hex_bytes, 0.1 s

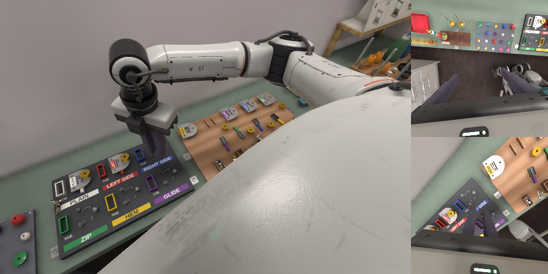R -130 445 299, -1 100 0, 94 1 -35, 18. L -505 207 -144, 0 100 0, 74 0 67, 128. Base. Head -42 52. Camera 511, 0 79 61, 100 0 0

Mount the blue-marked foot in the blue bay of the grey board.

83395A81C7FF80464ADB1800800800800800800000800800800800800
